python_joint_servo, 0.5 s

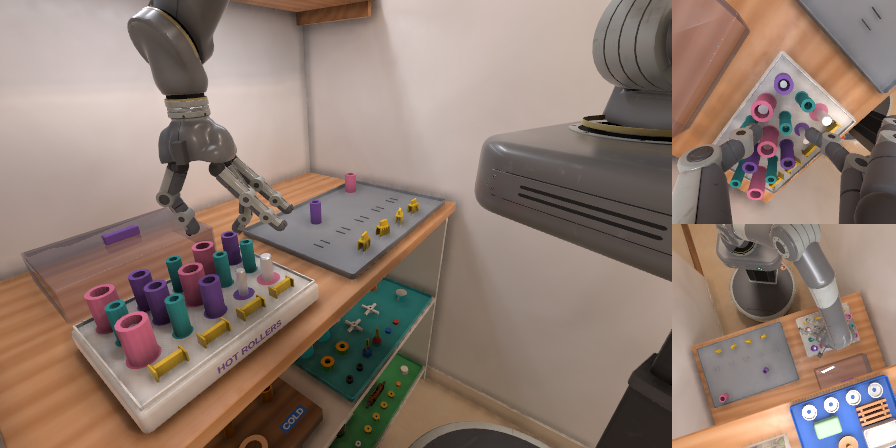R joints -55 42 -10 94 -6 53 148, 454 432 157, 0 -2 -100, -50 -87 2, 57, tips 0 -41 176, 30 124 158, 0 39 178, -30 120 161. Torso joints 860. Base. Camera -97 494 392, 79 -44 -43, -49 -87 -2
arm.servo_j([-0.966, 0.737, -0.172, 1.642, -0.105, 0.924, 2.584])
arm.gripper.move(0.057)
arm.move_thumb(0.000, -0.041, 0.176)
arm.move_index(0.030, 0.124, 0.158)
arm.move_middle(0.000, 0.039, 0.178)
arm.move_ring(-0.030, 0.120, 0.161)
torso.move(0.860)
base.move(0.000, 0.000, 0.000)

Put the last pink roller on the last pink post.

arm.servo_j([-0.777, 0.729, -0.186, 1.702, -0.119, 0.847, 2.454])
arm.gripper.move(0.058)
arm.move_thumb(0.000, -0.042, 0.176)
arm.move_index(0.030, 0.126, 0.156)
arm.move_middle(0.000, 0.040, 0.178)
arm.move_ring(-0.030, 0.125, 0.157)
base.move(0.000, 0.000, 0.001)
